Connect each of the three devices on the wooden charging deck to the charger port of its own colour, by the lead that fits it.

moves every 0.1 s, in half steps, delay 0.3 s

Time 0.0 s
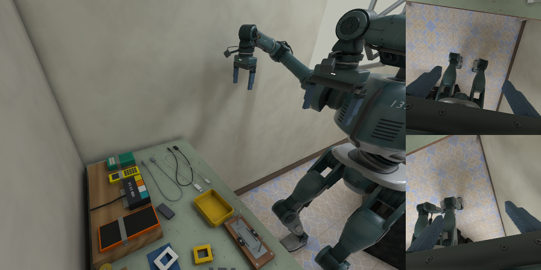C531 R547560467500600500460500592110e600529515 L586554370500600500461500592110e630513310

hold
R500494500 L500494500
R500480500e500480500 L500480500e500482500
R500464500e500464500 L500464500e500464500
R500454500e500454500 L500454500e500454500
R500452500e500454500 L500452500e500454500
R500458500e500458500 L500458500e500456500
R500476500e500472502 L500474500e500468498
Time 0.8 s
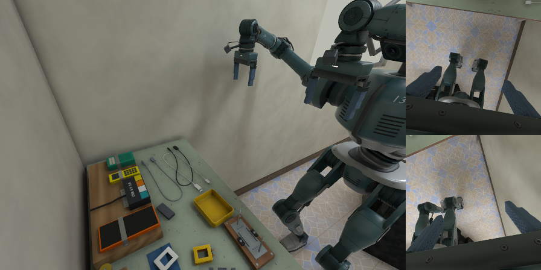C531 R547555467500600500460500592110e600525514 L586548370500600500460500592110e630509310

hold
R500500500
hold
hold
hold
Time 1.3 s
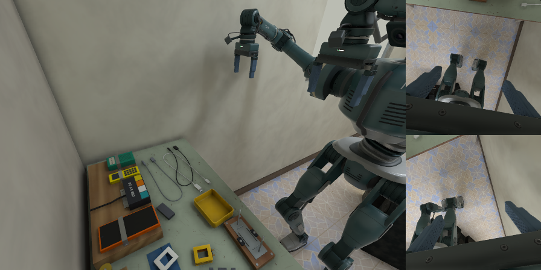C531 R547548467500600500460500592110e600516515 L586541370500600500461500592110e630499310

B500500501
B501498507
B503496516
B505495527
B506493536
B508491544
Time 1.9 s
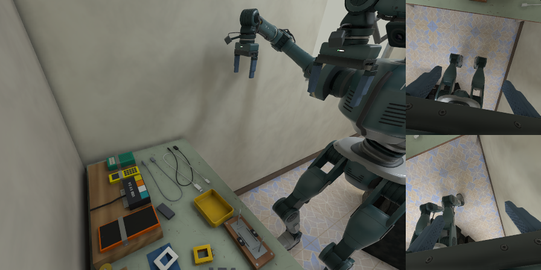C531 R546547466500600500459500591110e599516514 L586541370500600500460500592110e630500310

B510489553
B511487560
B512486566
B513485572
B514485576
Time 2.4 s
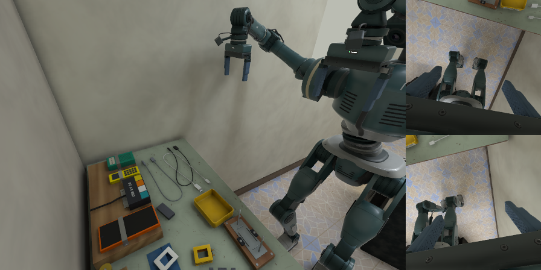C531 R534547450500600500447500585110e579516505 L587541361500600500447500585110e639500308

B514485578
B515484581
B515484581
B515484581
B514484579
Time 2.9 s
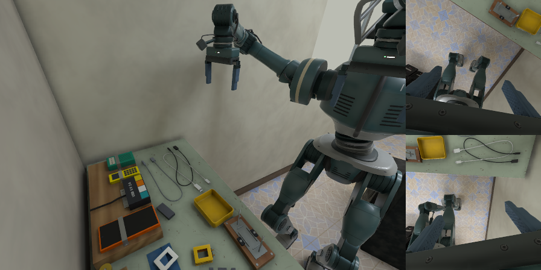C531 R515548412500600500424500565110e538516475 L592541343500600500424500565110e660500308

B514484576
B513485572
B512486568
B511488561
B510489555
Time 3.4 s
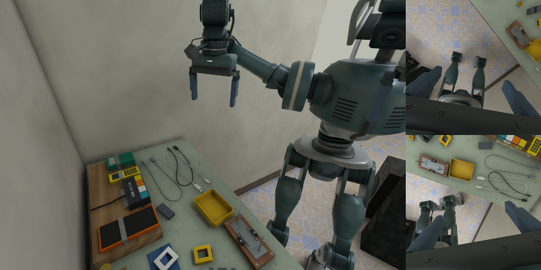C531 R508548375500600500409500542110e517516446 L601541329500600500410500543110e674500313

B508491546
B507492538
B505494528
B503496519
B501498509
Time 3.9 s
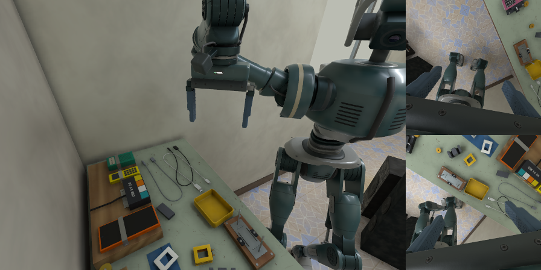C531 R511548342500600500402500520110e502516411 L612541319500600500402500520110e687500321

hold
hold
hold
hold
hold
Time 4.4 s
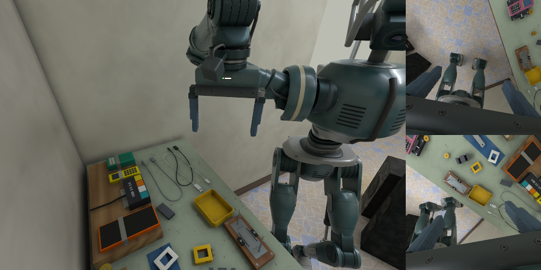C531 R512547336500600500401500515110e500516406 L615541317500600500401500516110e689500322

R502502498500500498500
R509506495497498495500
R518510488495498491500
R525514483494498485500
R533516480491496480500
R542518478487496476500
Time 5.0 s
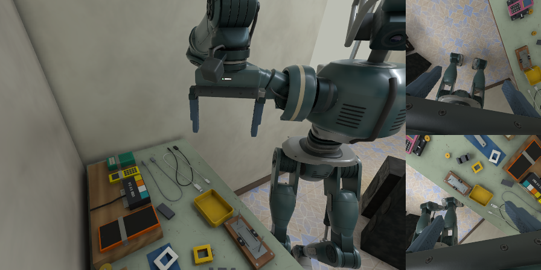C531 R513548335502600499401502515110e500516406 L615541317500600500401500516110e689500322

R550520473486496470500e494516499
R561518468485498464500e492522499
R567512467485498462500e490528497
R571506468484500457500e488534498
R576500466483504451500e488540500
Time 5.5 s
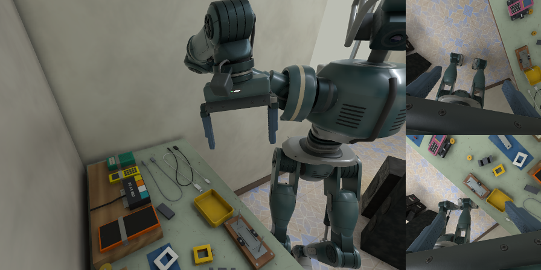C531 R523553330522597491403523511110e498521406 L615541317500600500401500516110e689500322

R578490465482508445500e490540503
R578478463482512439500e490546503
R572466462485516435500
R560458462487520434500
R548450460490524430500
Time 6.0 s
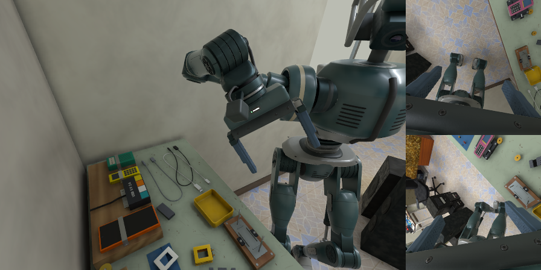C531 R545553319563573474425566506110e495532405 L615541317500600500401500516110e689500322

R530442458493530424500
R508442457499534425500
R488448454505538422500
R467458451511542421500e502558514
R444476452519544422500e505558521
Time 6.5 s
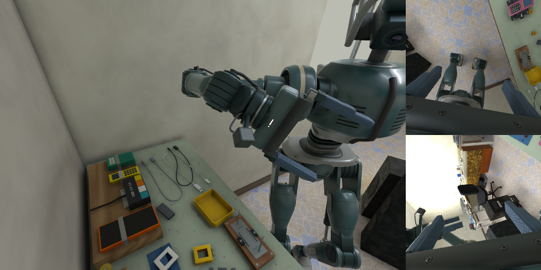C531 R557542310585526454475596508110e494543407 L615541317500600500401500516110e689500322

R428498455525546423500e509560523
R417522460531546424500
R410556465541546427500
R413584475546546430500
R421610489554544431500e522554531
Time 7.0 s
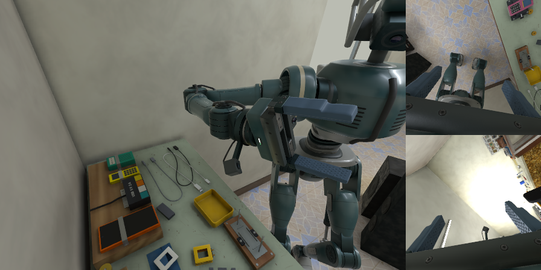C531 R546533297561479424549586516110e495558411 L615541317500600500401500516110e689500322

R433626505558540434500e524550532
R447636521561536440500e522540531
R451632535560538448500e520528531
R450620552559538454500e518518531
R444604565557542456500e514508530
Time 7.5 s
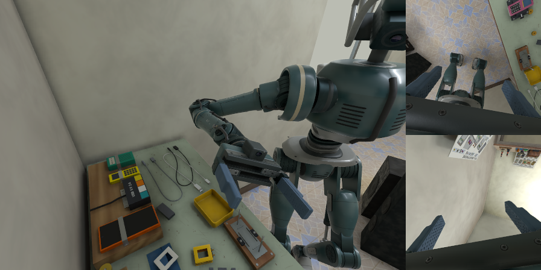C531 R525557293513496401595528511110e500574419 L615541317500600500401500516110e689500322

R435592576553550453500e510500528
R429582585548560446500e510500528
R430578595541570437500e512502528
R437570600533576436500e516504529
R447562602529580439500e516506527
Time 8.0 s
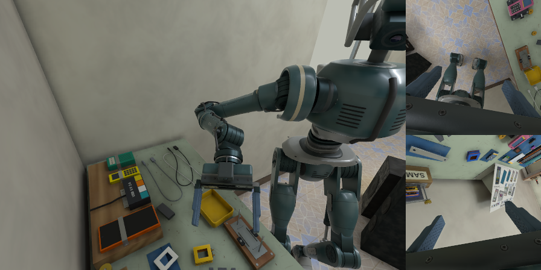C531 R510588307486547413596484476110e505578427 L615541317500600500401500516110e689500322

R460552597524578445500e517506525
R468544594523574451500e515508522
R477536590522570457500e514506518
R486532587519568462500e516504518
R492526584519564466500e515504520
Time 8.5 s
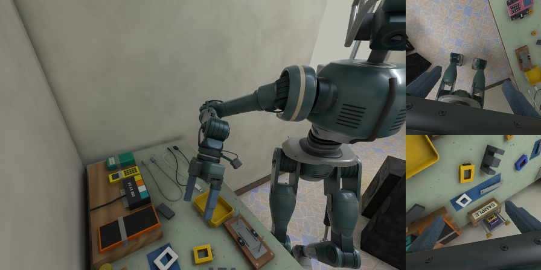C531 R496606334476581447539458418110e510580435 L615541317500600500401500516110e689500322

R497520580518560470500e514502518
R499514575520554475500
R503512567519550478500
R504508559517544482500
R505506551514538484500
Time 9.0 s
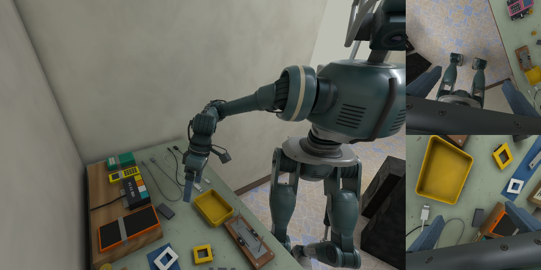C531 R493614357485596476471473408110e514582441 L615541317500600500401500516110e689500322

R506504543512530488500e508496511
R507502537511526492500e507494511
R506500529509522493500e505498509
R505500521507514495500
R502500512505508497500
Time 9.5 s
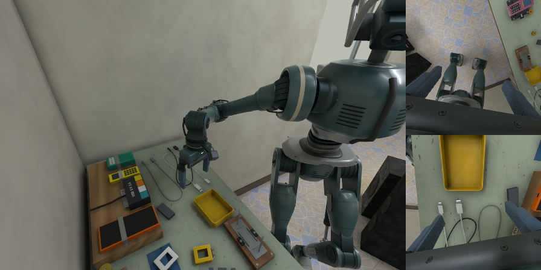C531 R494616373496600494435493425110e518583444 L615541317500600500401500516110e689500322

R501500506
hold
R500500500500500500500
hold
R500500498500500500460
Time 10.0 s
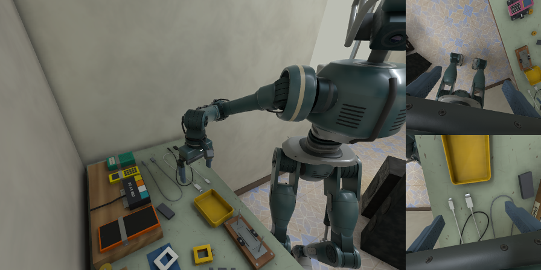C531 R495616378500600500425500433110e519583446 L615541317500600500401500516110e689500322

R500508500500500500460
R501520504500500500460
R503528507500500500460
R503530507500500500460
R503532507500500500460
R503532507500500498460
R505532507500500498461
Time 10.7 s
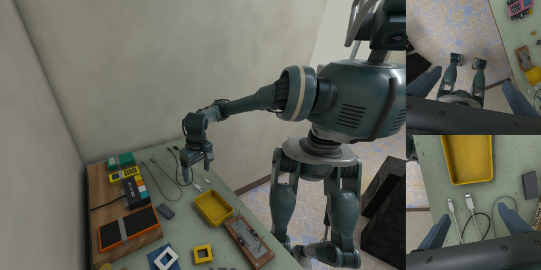C531 R495620378500600500425500433081e520584447 L615541317500600500401500516110e689500322

R505532507
R503530507
R503528507
R503520505
R502508502
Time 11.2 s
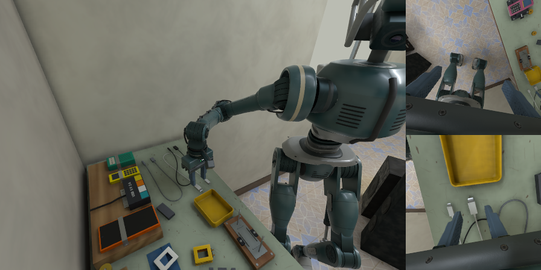C531 R497628380501600500425501433036e523585449 L615541317500600500401500516110e689500322

R500502500
hold
hold
R498506502
R495516505
R493524507
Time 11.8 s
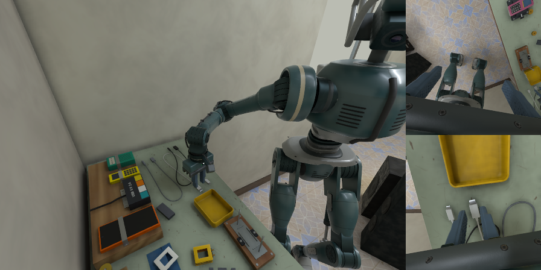C531 R497633381501600500425501433024e525586450 L615541317500600500401500516110e689500322

R495526505
R498522502
R500520500
R500512500
hold
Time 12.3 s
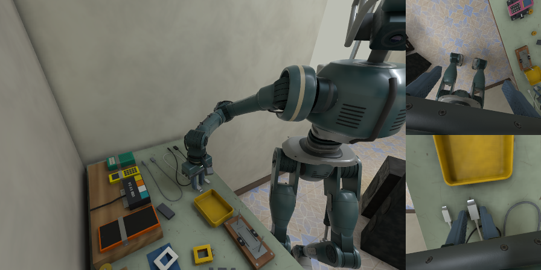C531 R496638382501600500425501433024e526587450 L615541317500600500401500516110e689500322

R500504500500498500476
hold
R502504502500500500500
hold
hold
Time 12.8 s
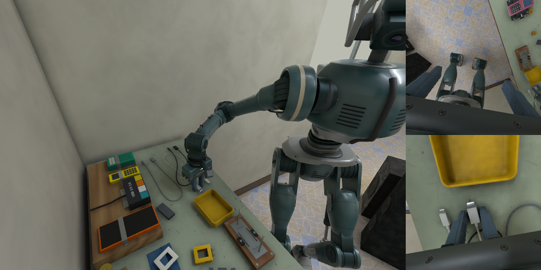C531 R496639382500600500426500433022e526587451 L615541317500600500401500516110e689500322

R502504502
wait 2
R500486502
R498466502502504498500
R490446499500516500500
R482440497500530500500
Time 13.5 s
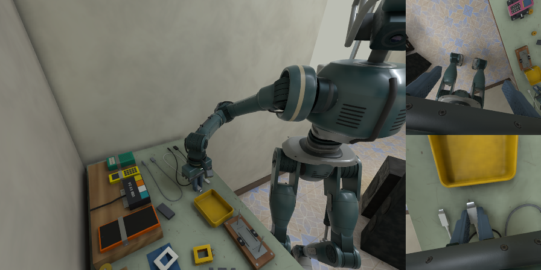C531 R496639382500600499426500433015e527587451 L615541317500600500401500516110e689500322

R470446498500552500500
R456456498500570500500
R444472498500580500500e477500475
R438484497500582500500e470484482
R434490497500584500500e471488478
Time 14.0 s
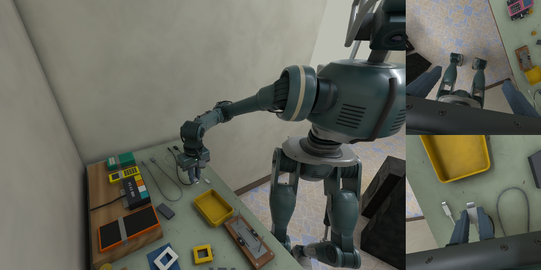C531 R492627382500600500412500452016e524587448 L615541317500600500401500516110e689500322

R434494497500584502500e473486478
R434496495500584502500e473480480
R434496497500584502500e473486476
R436498495500580502500e478496471
R438502495500574502500
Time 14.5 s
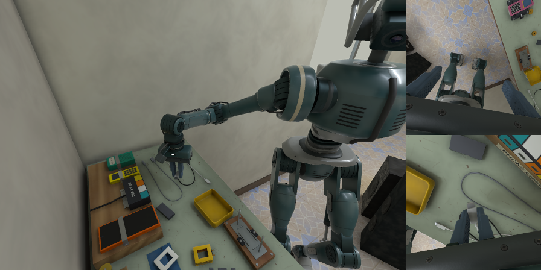C531 R475622381501600499403501526015e517585442 L615541317500600500401500516110e689500322

R446512494500558502500
R454522494500540502500
R467530491500522502500
R481528491
R492518497
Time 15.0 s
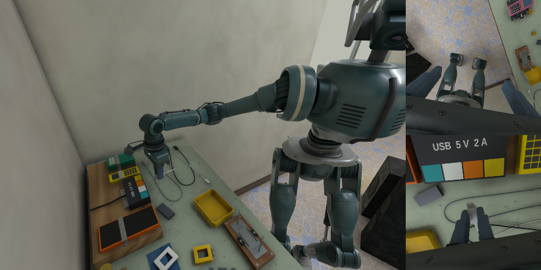C531 R459622380500600499442501582015e510582434 L615541317500600500401500516110e689500322

hold
hold
hold
R497498495
R491498493498502500500
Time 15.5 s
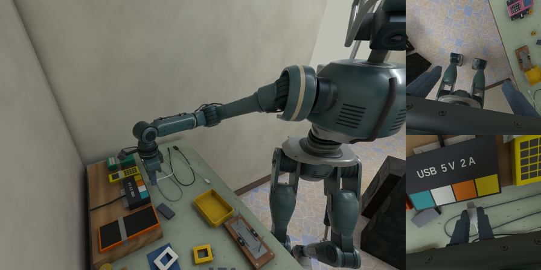C531 R454628379499600499451500587015e508583431 L615541317500600500401500516110e689500322

R489498492
R491500495
R489500492
R487500492500500502500
R485500490
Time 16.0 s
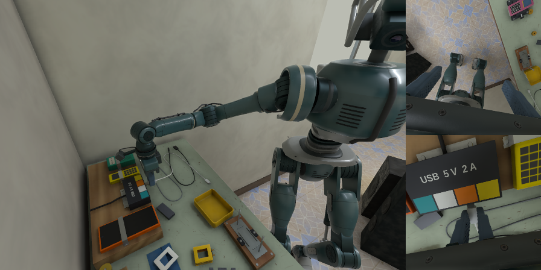C531 R452628377499600498451501587015e508582429 L615541317500600500401500516110e689500322

R481500489497500504500
R478500487497500506500
R478500487497500508500
hold
hold
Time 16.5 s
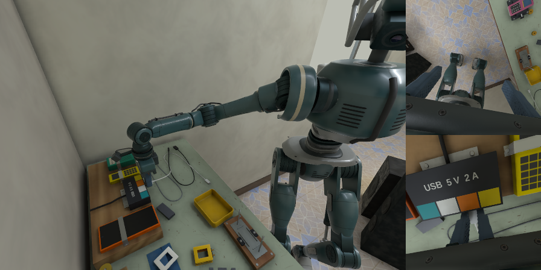C531 R450628376499600498451501587015e506581427 L615541317500600500401500516110e689500322

R485500492495500505500
R493500495497500504500
R498500498
R502500500498500502500
hold
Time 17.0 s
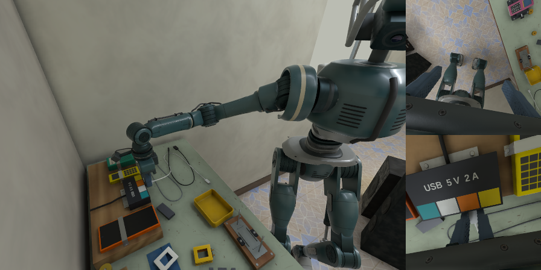C531 R450628376499600499451501587015e506580427 L615541317500600500401500516110e689500322

hold
R502500500500500500510
R502500500500500500507
hold
hold
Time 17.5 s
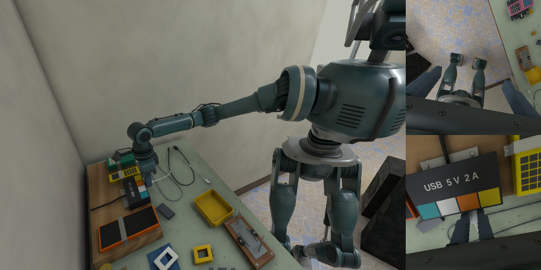C531 R450628376498600498451501587015e506581427 L615541317500600500401500516110e689500322

R500496500
R502480500
R510464501500496500500
R535464509500484500500
R563476515500470500500e525510540
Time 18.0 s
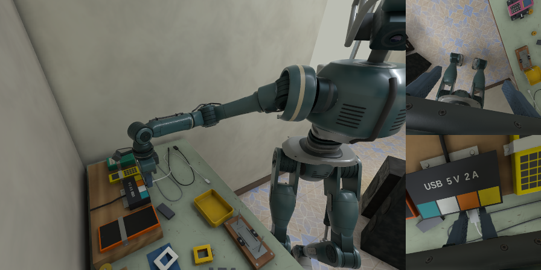C531 R450627376499600498451501587022e506581428 L615541317500600500401500516110e689500322

R580494519502448498500
R584504520502428498500
R586508518500416498500
R588510519500414498500
R586510520502414498500
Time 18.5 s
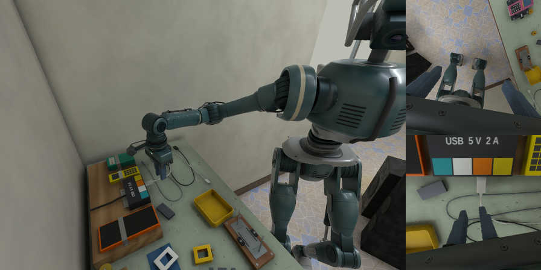C531 R464621379499600498428500569022e511582435 L615541317500600500401500516110e689499322

R586510520502412498500
R586512520500412498500
R584516520500414498500
R578524519502422498500e541498538
R570534516502434500500e544510529
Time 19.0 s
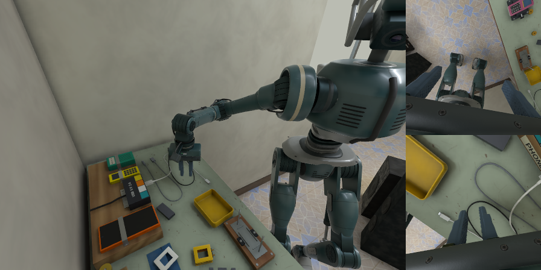C531 R490624385500600499401500487022e524583451 L615541317500600500401500516110e689500322

R553536512500456500500e540514520
R533532507500478498500e531518510
R516520504500490498500e518514503
hold
R500500500
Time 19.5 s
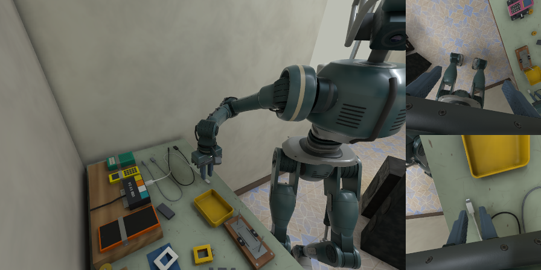C531 R505631389500600500419500441022e533584458 L615541317500600500401500516110e689500322

hold
R500502500
R497510504
R495520507500498500500
R495526507e514510502
R497526506500498500500e516518498
R500522502e517522494
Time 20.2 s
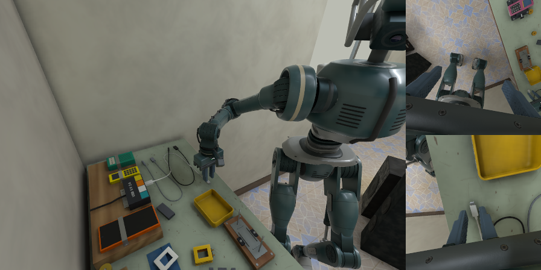C531 R506633389501600500421501439022e536586458 L615541317500600500401500516110e689500322

R500518500e513520494
Re509512495
R500506500
R500506500500500500478
hold
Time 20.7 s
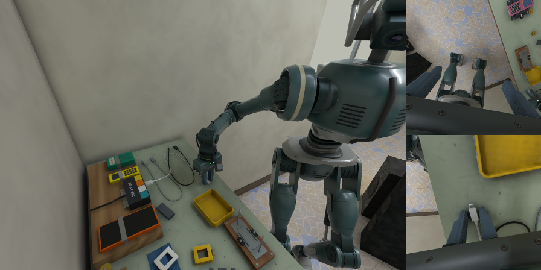C531 R506639390501600500422500438021e539590457 L615541317500600500401500516110e689500322

hold
hold
hold
hold
hold
